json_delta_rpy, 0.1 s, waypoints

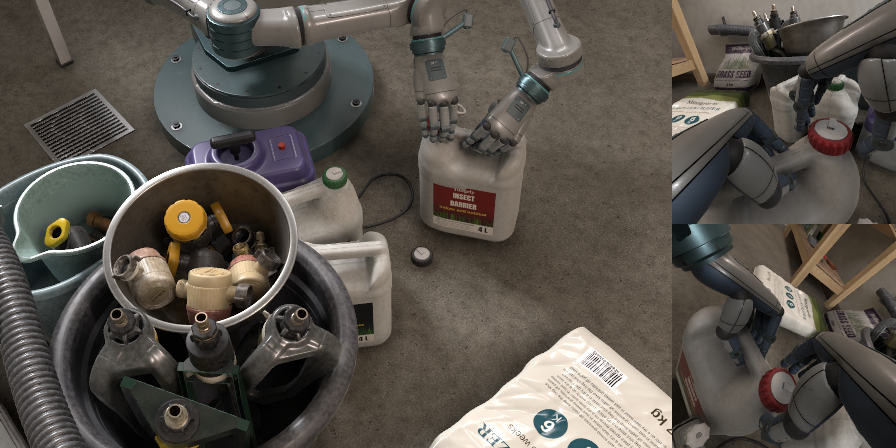R 531 202 284, -1 -1 -100, 98 -19 0, 65, tips 15 8 122, 21 88 123, 4 87 123, -13 87 119, -28 87 105. L 572 244 251, -36 -45 -81, -70 71 -8, 12, tips 10 -29 121, 18 -61 122, 2 -51 122, -12 -49 119, -28 -52 106. Camera 1561 -382 1410, -60 21 -77, 39 92 -5

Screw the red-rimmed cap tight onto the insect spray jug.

{"right": {"position": {"x": -2.9, "y": -1.7, "z": 1.7}, "rotation": {"roll": 0.4, "pitch": 0.4, "yaw": 31.2}, "grip": 0.68, "thumb": {"thumb_x": 0.2, "thumb_y": 0.8, "thumb_z": -0.1}, "index": {"index_x": 0.0, "index_y": -0.6, "index_z": 0.2}, "middle": {"middle_x": 0.7, "middle_y": -0.3, "middle_z": 0.2}, "ring": {"ring_x": 0.0, "ring_y": 0.8, "ring_z": -0.3}, "little": {"little_x": 0.0, "little_y": 0.9, "little_z": -0.6}}, "left": {"position": {"x": 2.3, "y": 0.6, "z": 11.8}, "rotation": {"roll": 0.2, "pitch": -0.1, "yaw": 0.2}, "grip": 0.00, "thumb": {"thumb_x": 10.4, "thumb_y": -41.4, "thumb_z": -23.6}, "index": {"index_x": 1.0, "index_y": 24.8, "index_z": -10.1}, "middle": {"middle_x": 3.1, "middle_y": 10.6, "middle_z": -6.0}, "ring": {"ring_x": 0.6, "ring_y": 3.5, "ring_z": -1.6}, "little": {"little_x": 0.8, "little_y": 1.1, "little_z": -0.3}}}
